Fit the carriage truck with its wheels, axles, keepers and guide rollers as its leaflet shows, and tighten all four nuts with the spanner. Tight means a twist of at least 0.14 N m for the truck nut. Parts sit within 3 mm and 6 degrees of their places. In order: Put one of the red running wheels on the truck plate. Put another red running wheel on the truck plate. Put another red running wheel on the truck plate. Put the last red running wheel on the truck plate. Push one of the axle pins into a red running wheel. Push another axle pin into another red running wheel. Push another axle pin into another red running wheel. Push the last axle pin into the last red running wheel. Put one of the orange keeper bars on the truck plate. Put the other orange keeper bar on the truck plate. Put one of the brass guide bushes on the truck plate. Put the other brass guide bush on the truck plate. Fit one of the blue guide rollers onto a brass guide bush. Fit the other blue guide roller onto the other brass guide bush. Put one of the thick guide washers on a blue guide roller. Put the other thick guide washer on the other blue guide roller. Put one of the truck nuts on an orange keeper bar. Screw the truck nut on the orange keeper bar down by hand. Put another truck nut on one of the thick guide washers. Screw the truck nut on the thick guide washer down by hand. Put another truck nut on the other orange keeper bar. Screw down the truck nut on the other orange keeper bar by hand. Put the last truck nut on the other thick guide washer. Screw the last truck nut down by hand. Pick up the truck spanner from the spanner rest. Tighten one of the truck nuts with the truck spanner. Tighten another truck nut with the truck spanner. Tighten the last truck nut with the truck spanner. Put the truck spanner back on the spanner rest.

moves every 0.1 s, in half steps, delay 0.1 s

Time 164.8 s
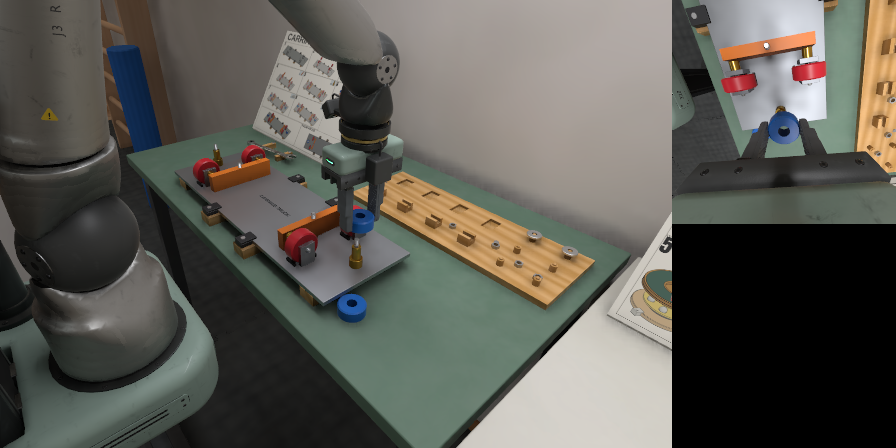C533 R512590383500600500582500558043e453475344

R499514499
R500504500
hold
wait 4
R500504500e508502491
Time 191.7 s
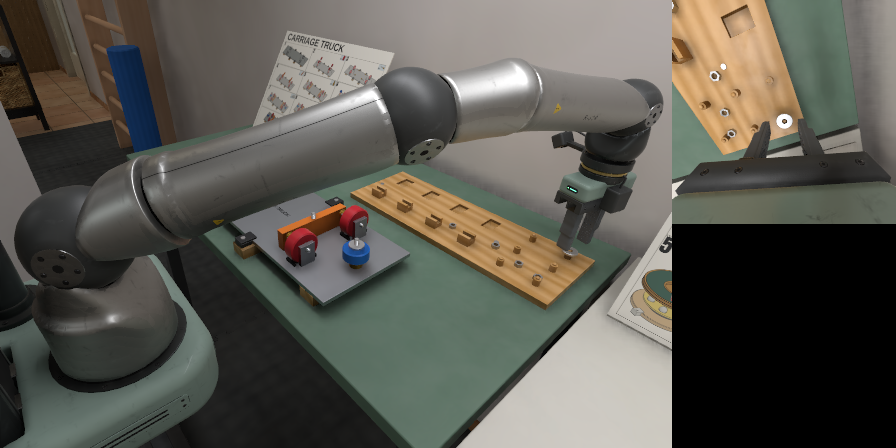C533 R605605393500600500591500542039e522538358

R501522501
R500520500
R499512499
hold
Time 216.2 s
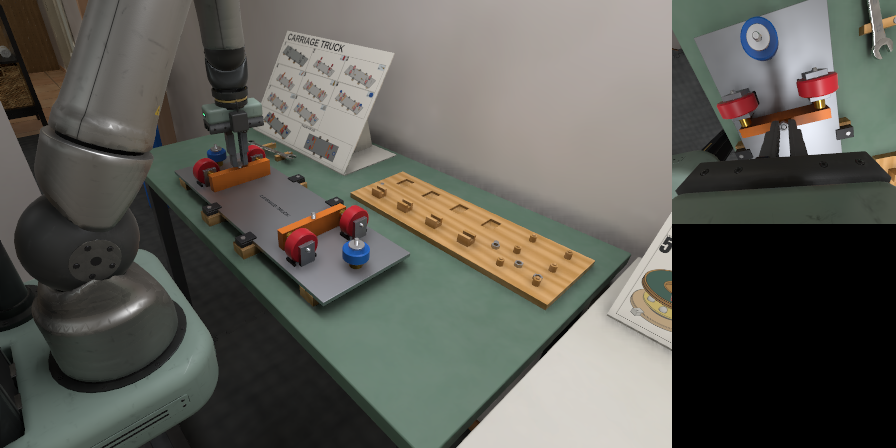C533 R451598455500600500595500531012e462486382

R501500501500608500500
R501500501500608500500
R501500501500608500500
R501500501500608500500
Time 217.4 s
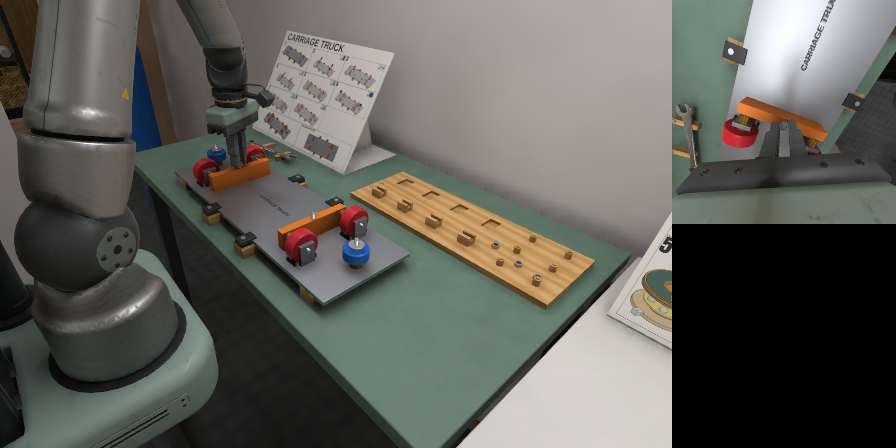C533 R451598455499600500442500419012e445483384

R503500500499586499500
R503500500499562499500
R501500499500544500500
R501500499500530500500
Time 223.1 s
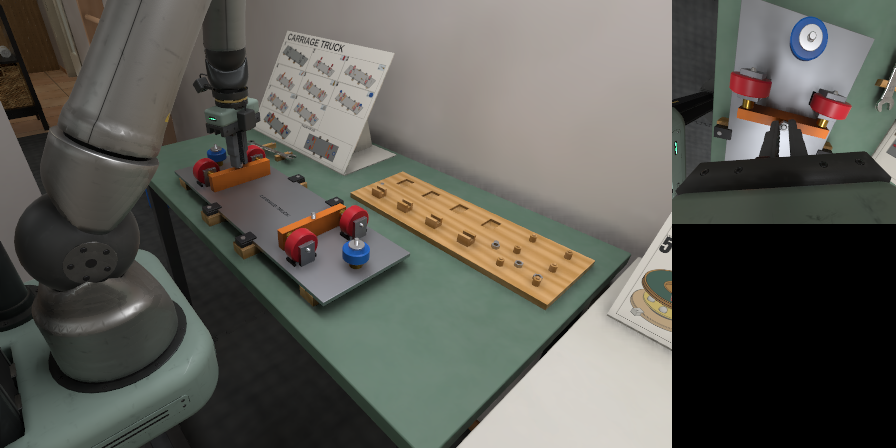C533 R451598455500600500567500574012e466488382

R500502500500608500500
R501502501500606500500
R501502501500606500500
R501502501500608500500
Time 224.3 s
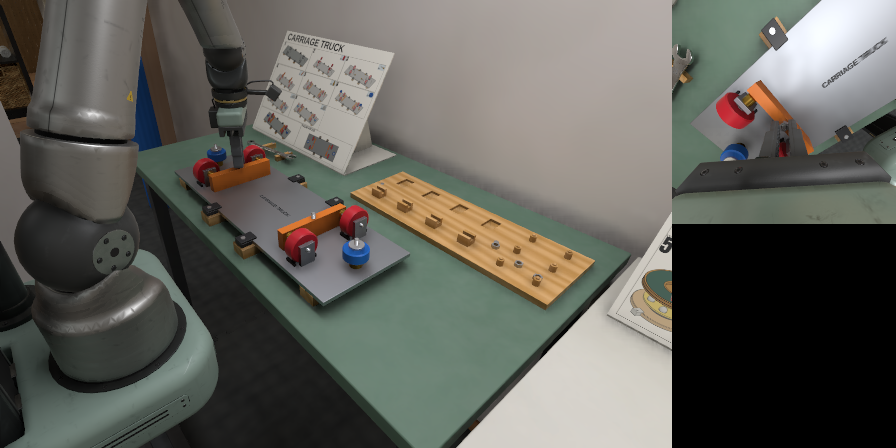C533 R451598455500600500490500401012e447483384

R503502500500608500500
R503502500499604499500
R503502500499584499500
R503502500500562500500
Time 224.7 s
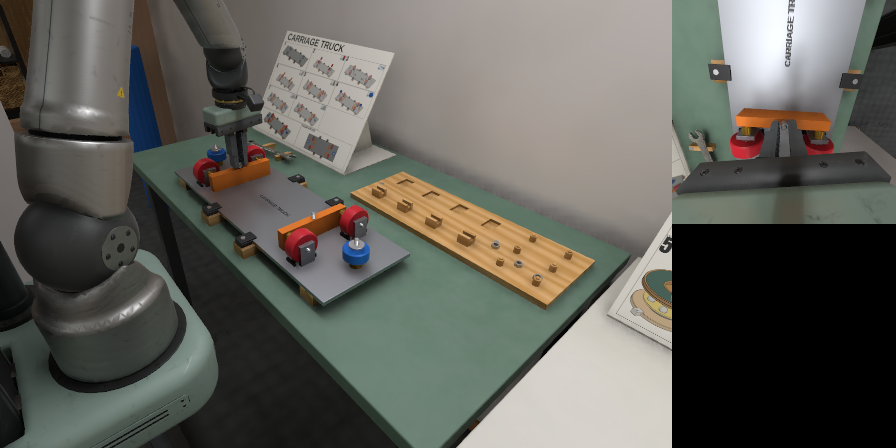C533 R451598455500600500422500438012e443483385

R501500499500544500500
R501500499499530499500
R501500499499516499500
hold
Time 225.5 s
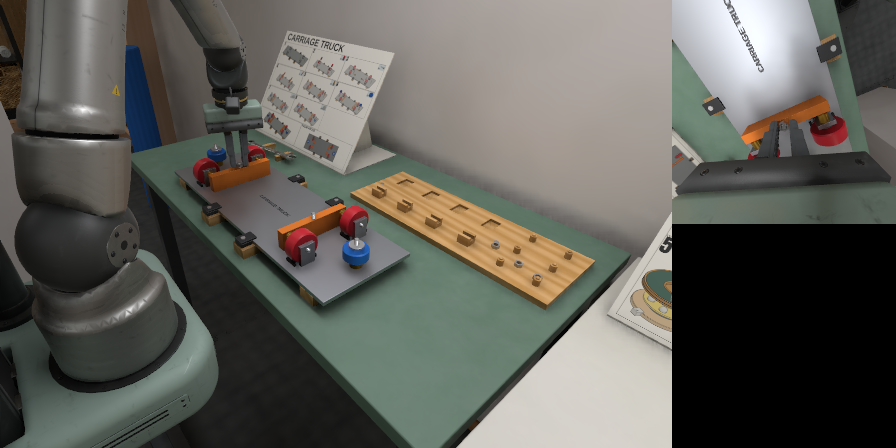C533 R452598455500600500406500466022e441483385

R499502501500464500500
R500502500500432500500e520500500
R500500500500410500500
R500500500500396500500
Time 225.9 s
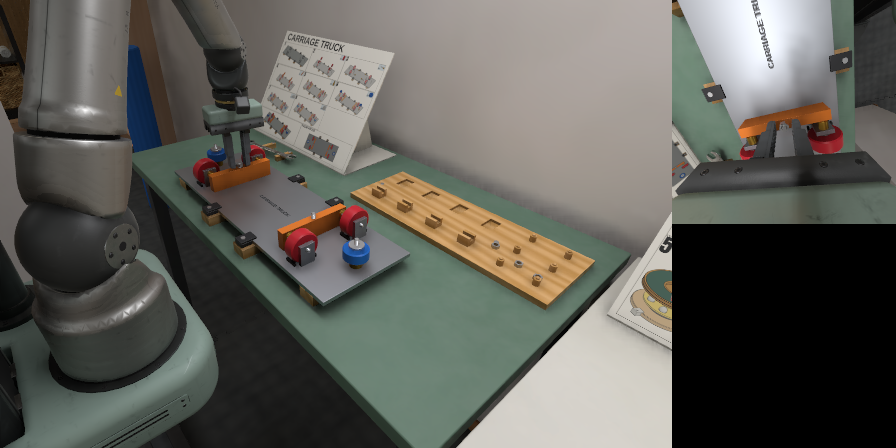C533 R452598455500600500424500434022e444483385

R500500500500392500500
R500500500500392500500
R500500500500392500500
R500500500500392500500
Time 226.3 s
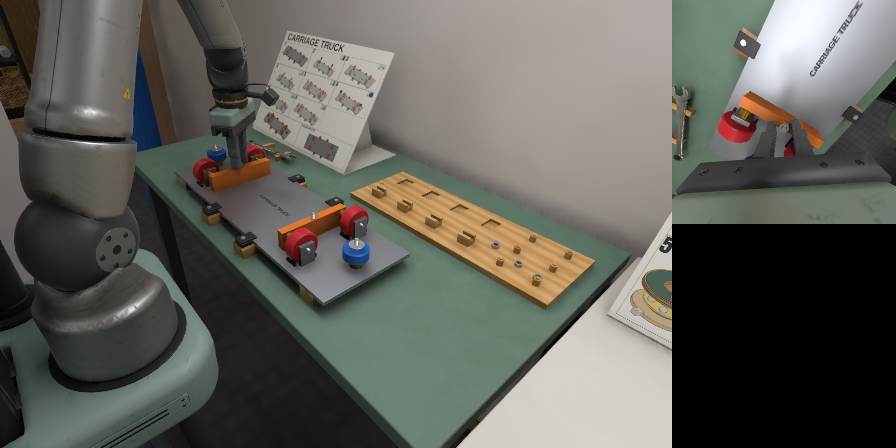C533 R451598455500600500498500400022e449483384

R500500500500392500500
R500500500500392500500
R500500500500392500500e530506495
R500500500500392500500
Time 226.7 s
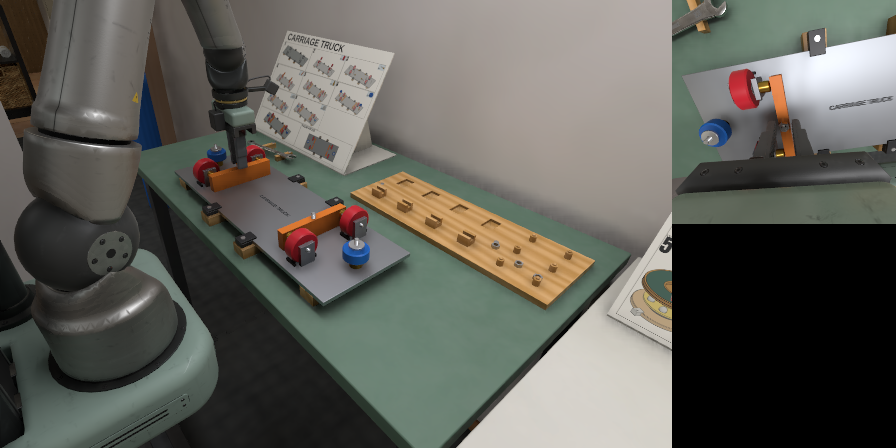C533 R451598455500600500573500431022e454484383

R500500500500392500500
R500500500500392500500
R500500500500394500500
R500500500500392500500
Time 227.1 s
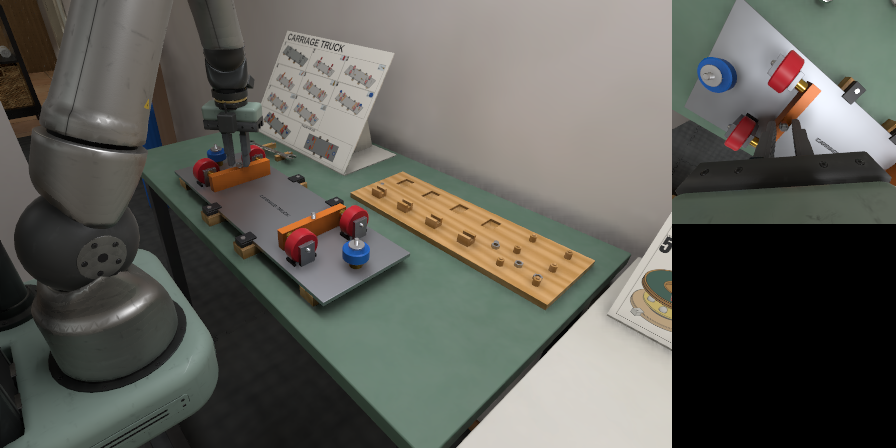C533 R452598455500600500600500508022e460486383

R500500500500392500500e540514497
R500502500500392500500
R501502501500392500500
R500500500500392500500
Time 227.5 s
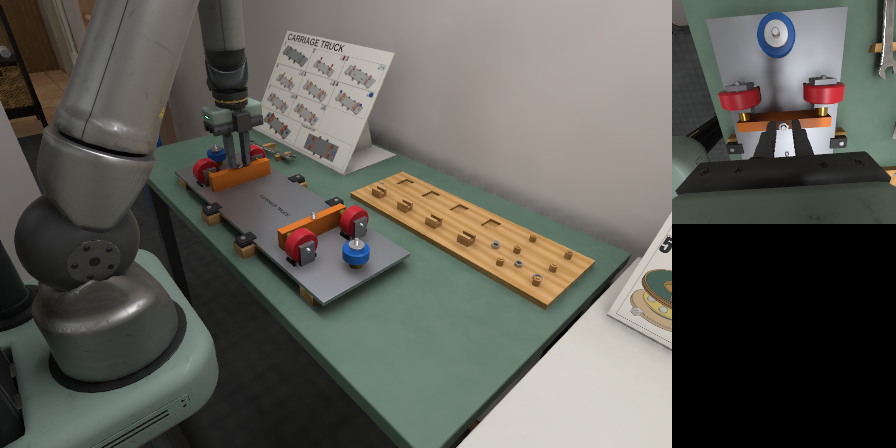C533 R452598455500600500561500579022e469489382

R500500500500392500500
R500500500500392500500
R500500500500392500500e549528498
R500500500500396500500
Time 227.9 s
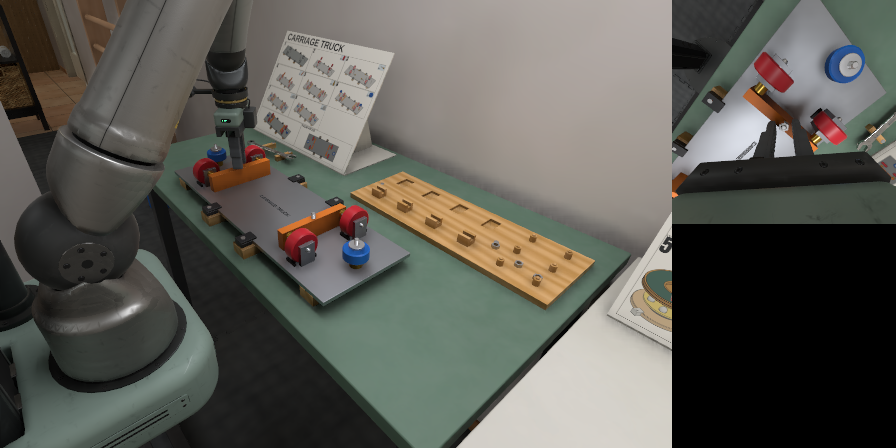C533 R452598455500600500481500598022e479494382

R500500500500416500500
R499500499500438500500
R499502499500458500500
R500502500500470500500
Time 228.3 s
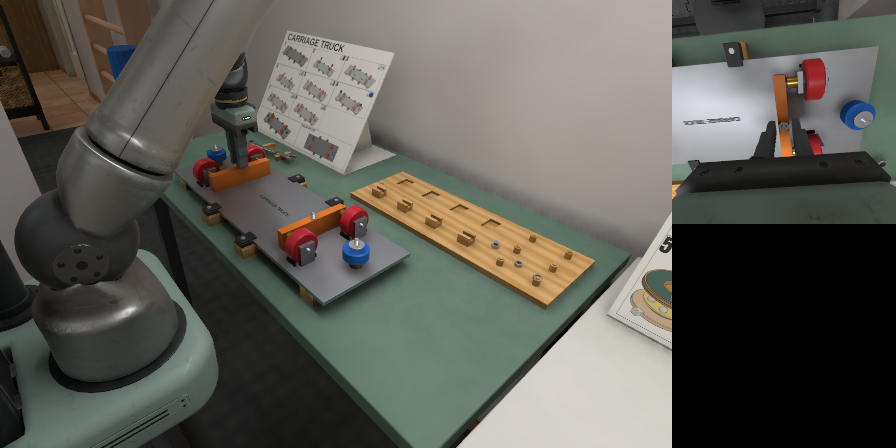C533 R452598455500600500430500571022e485498382

R500500500500484500500
hold
hold
R500500500500500500485
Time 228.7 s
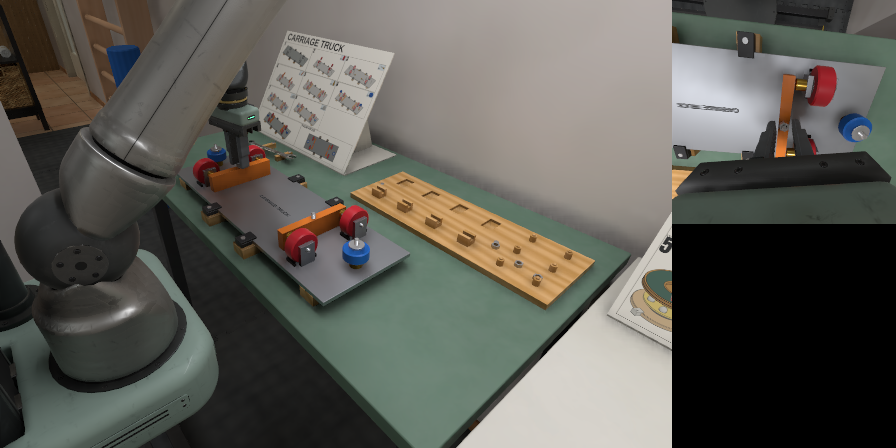C533 R452598455500600500423500564022e486499382

hold
hold
hold
R500500500500506500500
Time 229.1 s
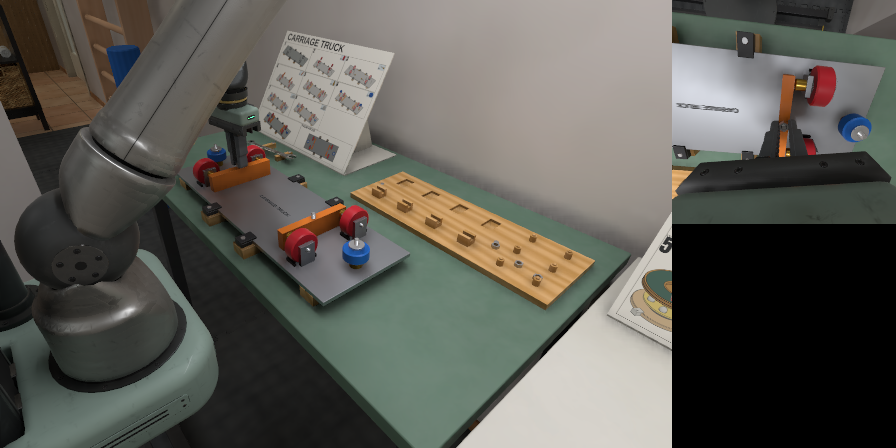C533 R451598455500600500423500564012e486499382

R500500500500536500500
R500500500500568500500
R500500500500590500500e466476500
R500500500500602500500
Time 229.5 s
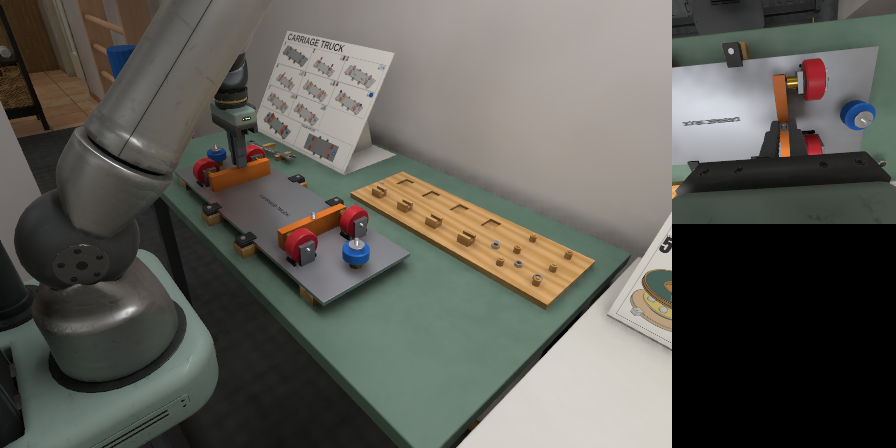C533 R451598455500600500451500587012e481495382

R500500500500608500500
R500500500500608500500
R500500500500608500500
R500500500500608500500
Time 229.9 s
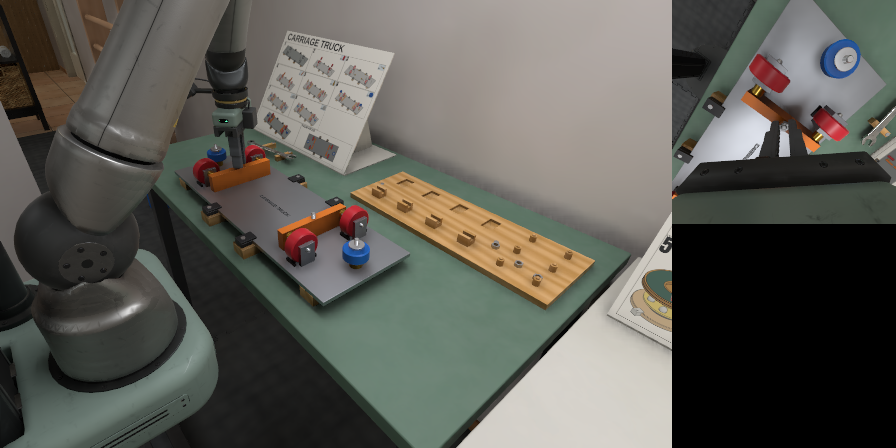C533 R451598455500600500531500595012e470489382

R500500500500608500500
R500500500500608500500
R500500500500608500500
R501500501500608500500
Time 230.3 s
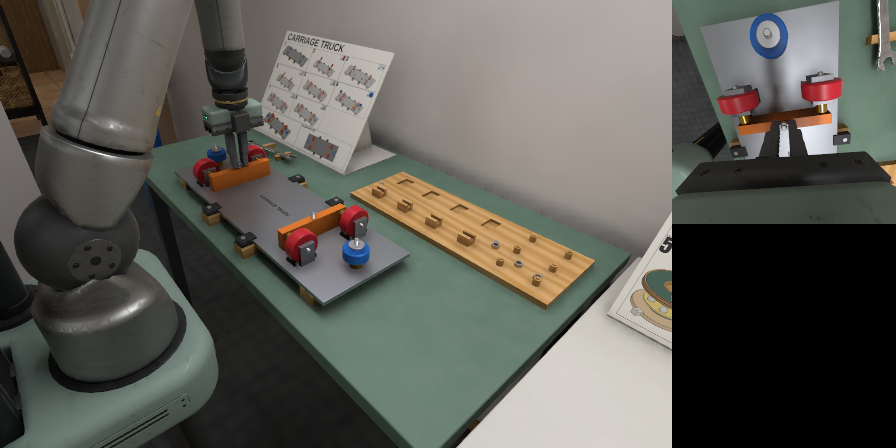C533 R451598455500600500591500541012e461486383

R501500501500608500500e476494504
R501500501500608500500
R501500501500608500500
R501500501500606500500
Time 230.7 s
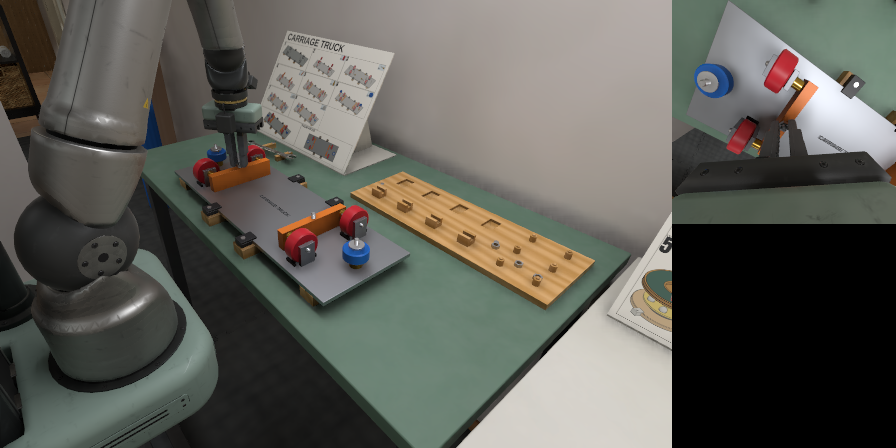C533 R451598455500600500591500459012e455484383

R501502501500608500500
R501502501500608500500
R501502501500608500500
R501502501500608500500
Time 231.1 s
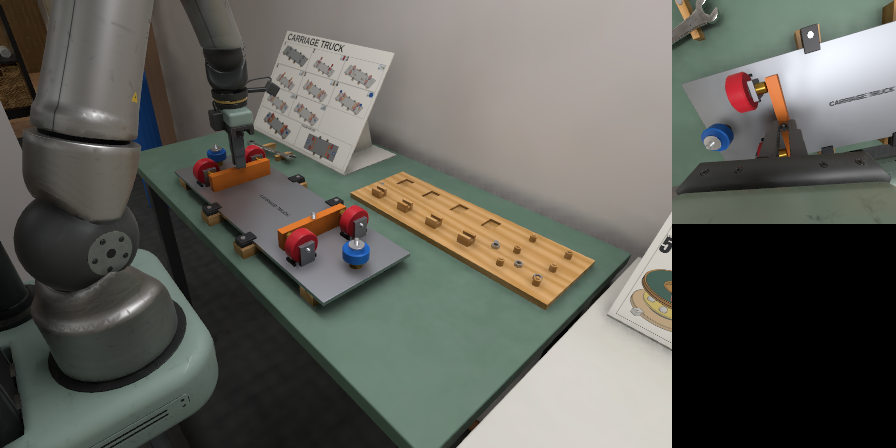C533 R451598455500600500531500405012e449483384

R501502501500608500500
R503502500500608500500
R503502500500608500500
R503502500500604500500
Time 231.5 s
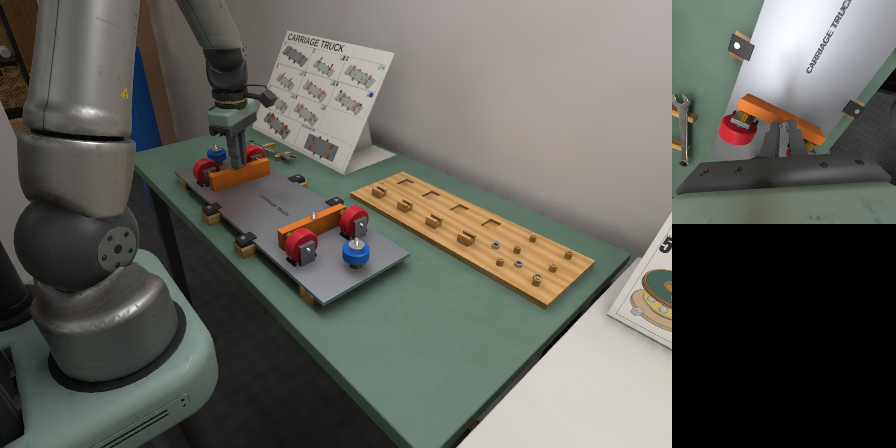C533 R451598455500600500450500413012e444483385

R503500500500584500500
R503500500499562499500
R501500499499544499500e499502501
R501500499500530500500
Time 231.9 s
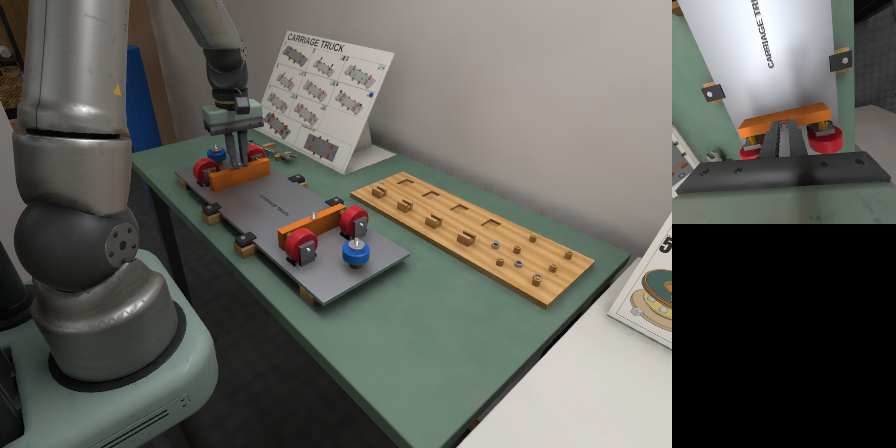C533 R451598455500600500410500456012e442483385

R501500499500514500500
hold
hold
R501500499499500499510
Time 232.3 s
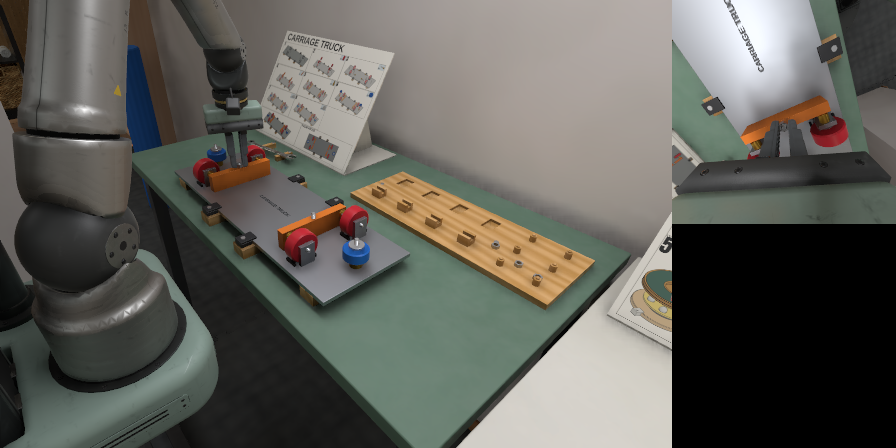C533 R451598455500600500406500465012e442483385

hold
hold
hold
R499500501500480500500
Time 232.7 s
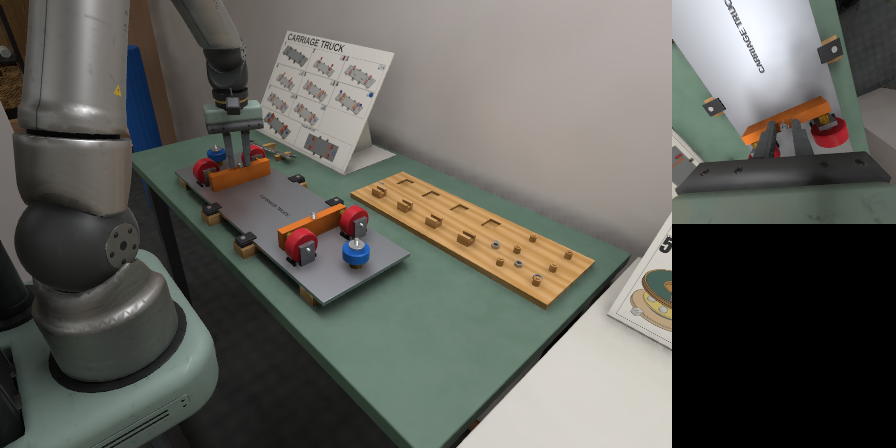C533 R452598455500600500406500466022e442483385

R499500501500448500500
R500502500500420500500
R500502500500402500500
R500500500500394500500
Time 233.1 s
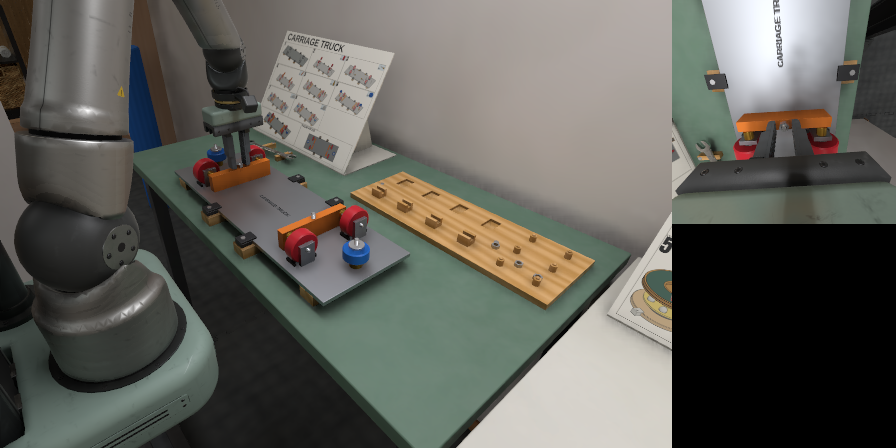C533 R451599455500600500439500421022e445483385

R500500500500392500500
R501500499500392500500
R500500500499392501500
R500500500499392501500
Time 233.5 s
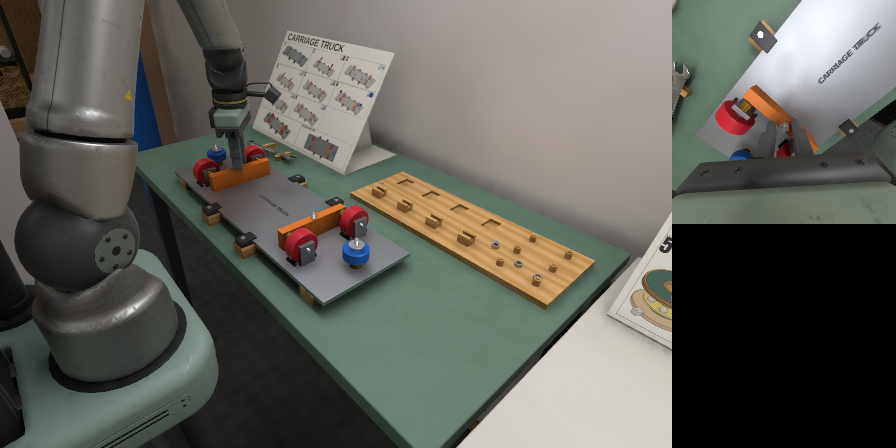C533 R451598455500600500518500402022e449484384

R501500501500392500500
R500500500500392500500e530504495
R500500500500392500500
R500500500500392500500
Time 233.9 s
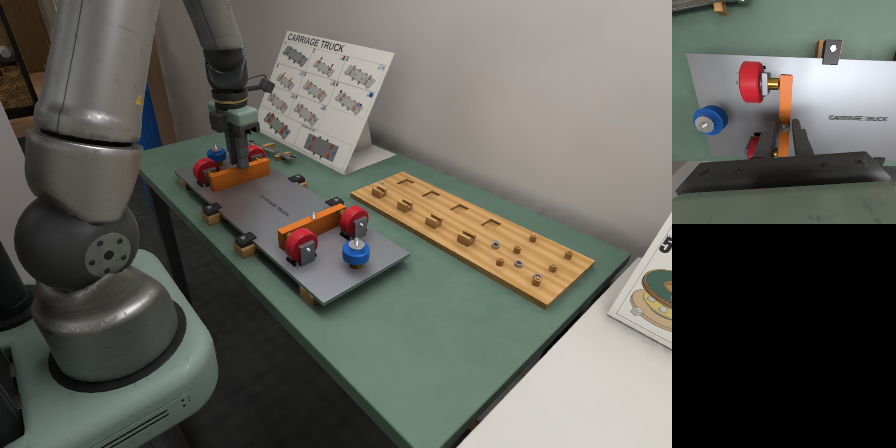C533 R452599455500600500585500448022e455484384

R499500499500392500500
R500500500500394500500
R500500500500392500500
R500500500500392500500e540512497
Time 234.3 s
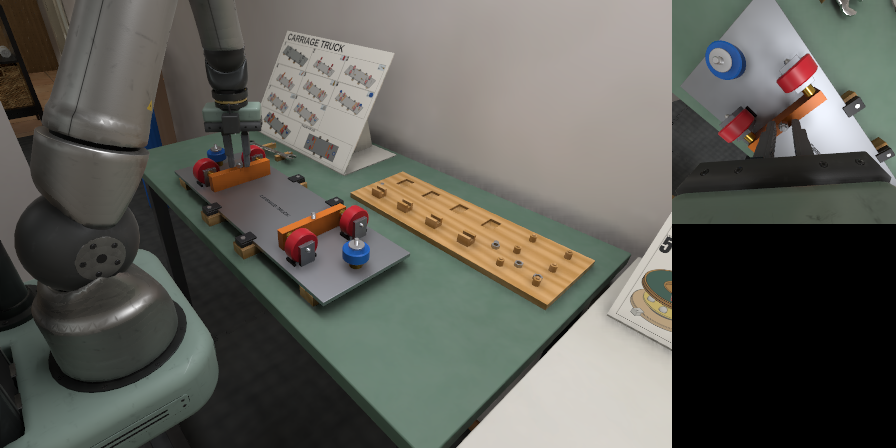C533 R451598455500600500596500529022e461486383

R500500500500392500500
R500502500500392500500
R500500500500392500500
R500500500500394500500
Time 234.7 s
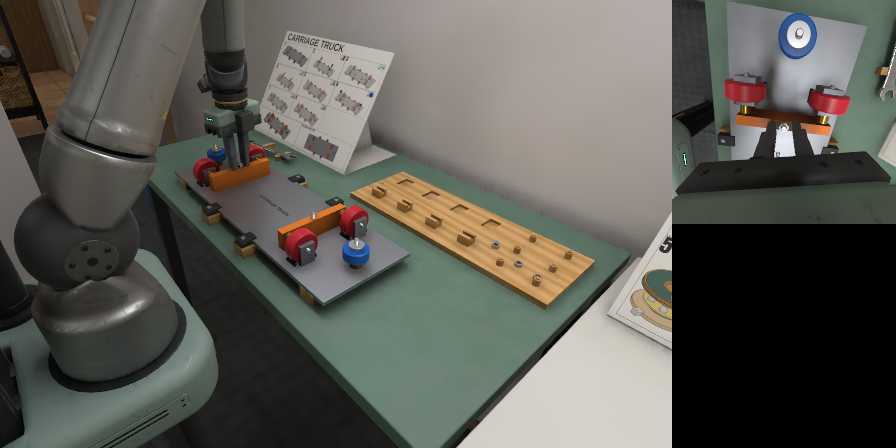C533 R451598455500600500543500590022e470489382

R500500500500394500500
R500500500500392500500e549528498
R501500501500392500500
R501502501500404500500
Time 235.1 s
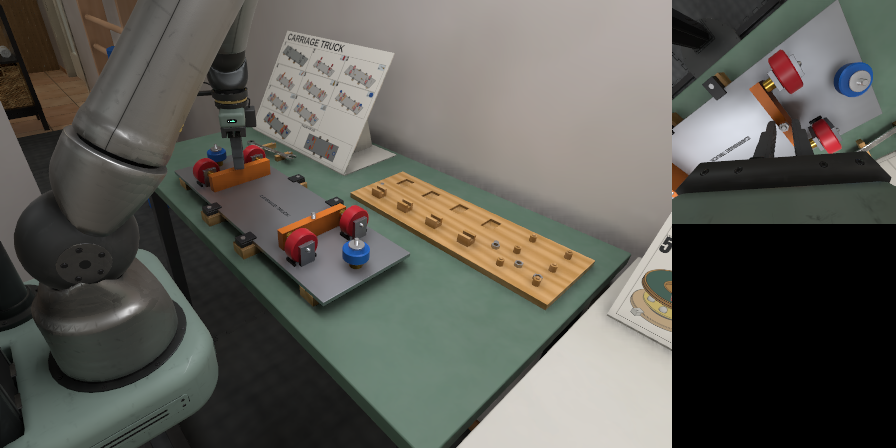C533 R452598455500600500462500592022e480495382

R500500500500426500500
R500500500500448500500
R500500500500464500500
R499500499500478500500
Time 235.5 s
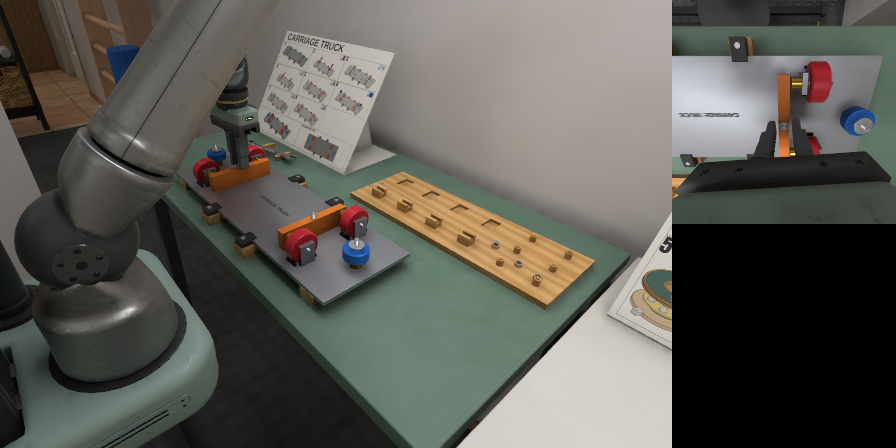C533 R452598455500600500426500567022e486499382

hold
hold
R500500500500500500485
hold
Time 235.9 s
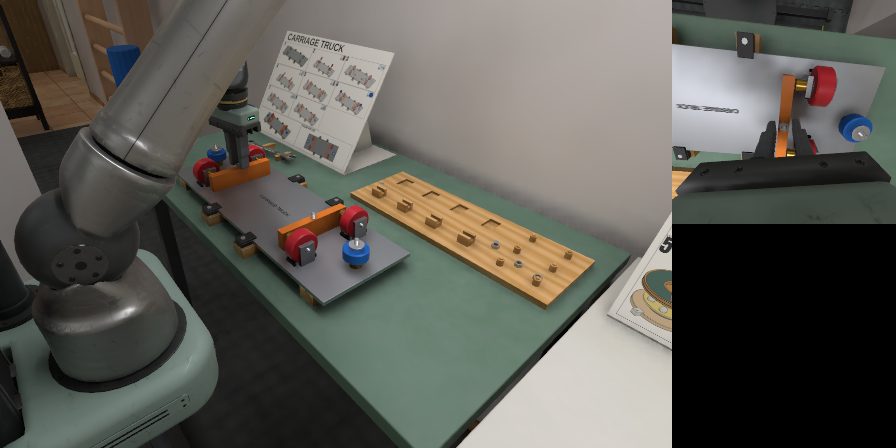C533 R452598455500600500423500564020e486499382

hold
hold
R500500500500506500500
R500500500500536500500
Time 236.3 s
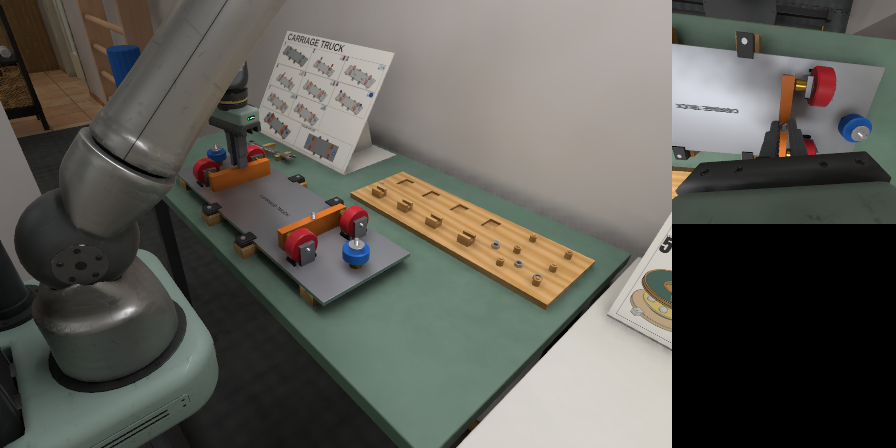C533 R451598455500600500424500565012e486499382

R500502500500568500500
R500502500500586500500
R500502500500596500500e463476500
R500502500500598500500
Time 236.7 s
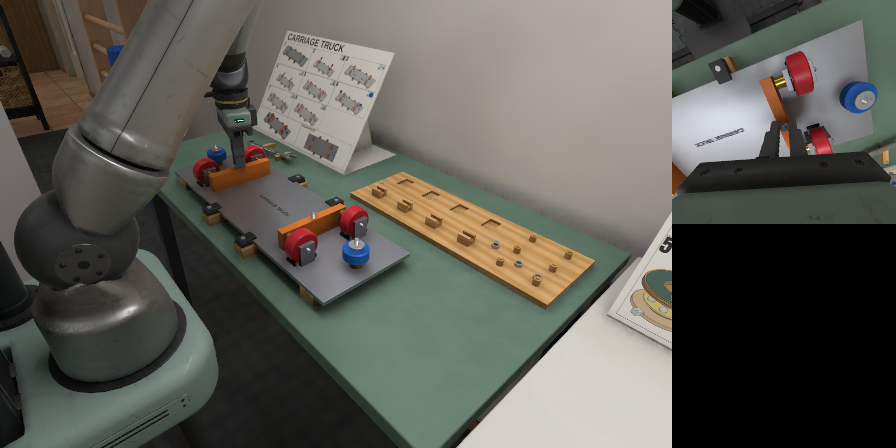C533 R451598455500600500477500597012e478494382

R500502500500598500500
R500502500500600500500
R500502500500600500500
R500502500499598499500
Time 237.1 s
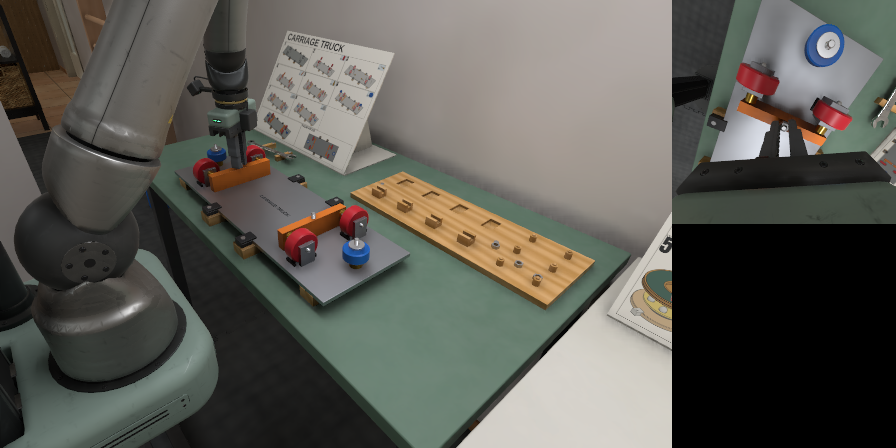C533 R451598455500600500551500586012e469489382

R500502500499598499500
R500502500500600500500
R500502500500600500500
R501502501500598500500
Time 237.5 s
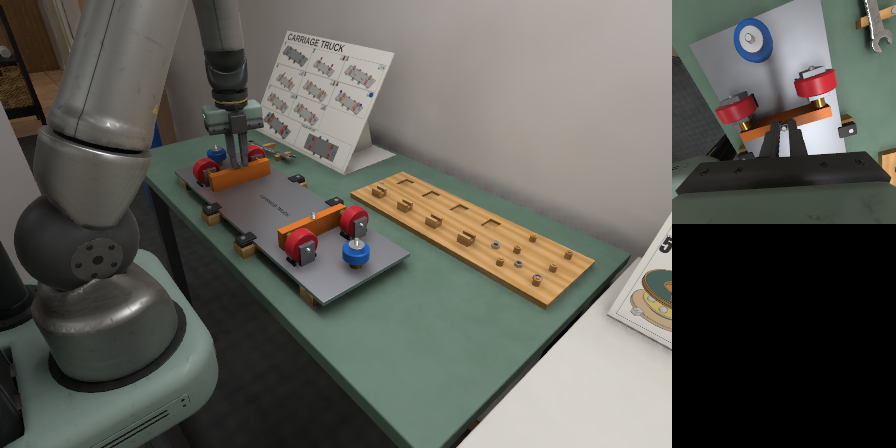C533 R451599455500600500597500526012e461486383

R501502501500598500500e479494504
R501502501500600500500
R501502501500600500500
R501502501500598500500
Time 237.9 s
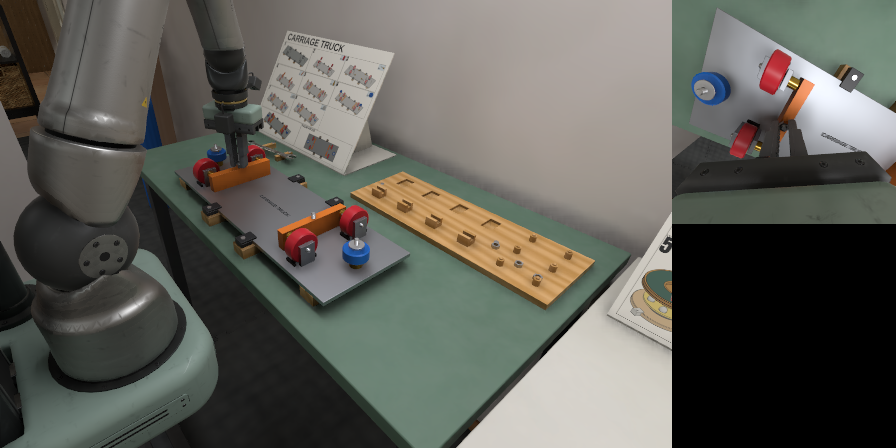C533 R451599455500600500588500452012e455484384

R501502501500598500500
R501502501500600500500
R501502501500600500500
R501502501500600500500
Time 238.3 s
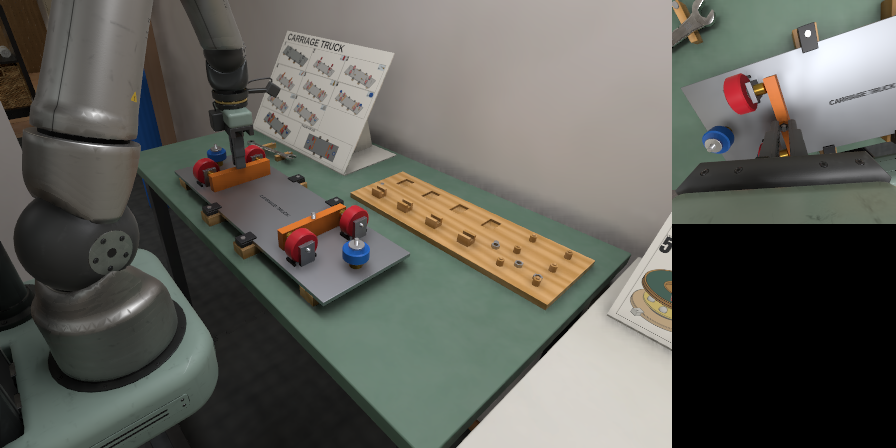C533 R451599455500600500529500404012e450483384

R501502501500600500500
R501502501500598500500
R501502501500598500500
R501502501499600499500e487500502
